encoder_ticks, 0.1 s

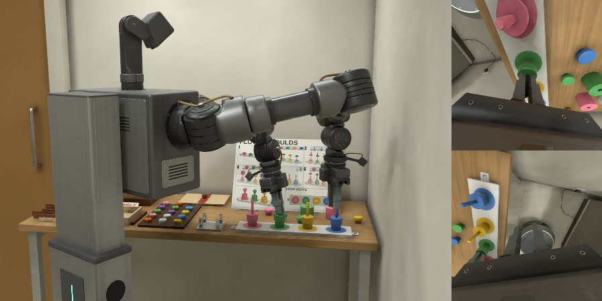R joints 112 49 -123 104 -70 9 -1, 503 -389 142, 1 0 -100, -59 -81 0, 24. L joints 91 -20 -110 55 -59 14 84, 538 -166 75, 2 -25 -97, 100 9 0, 8. Torso joints 731. Base. Camera -869 -1110 574, 75 63 -17, 64 -77 -1
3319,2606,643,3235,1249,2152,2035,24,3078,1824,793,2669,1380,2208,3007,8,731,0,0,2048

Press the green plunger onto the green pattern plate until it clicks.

3319,2606,643,3236,1249,2152,2035,24,3077,1824,793,2669,1380,2208,3007,0,731,0,0,2048
